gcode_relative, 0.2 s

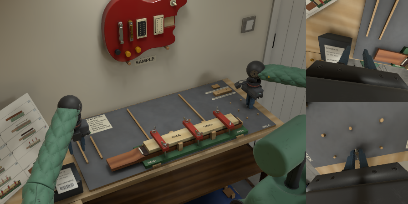R 725 -401 27, 0 0 -100, 100 0 0, 13. L 677 507 134, 0 0 -100, -1 -100 0, 38. Base. Camera -478 721 1150, 74 -35 -57, -44 -90 -1

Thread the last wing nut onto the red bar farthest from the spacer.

T1 G91 G1 X-0.2 Y0.3 Z10.5 A0.0 B0.0 C0.0 S0.2
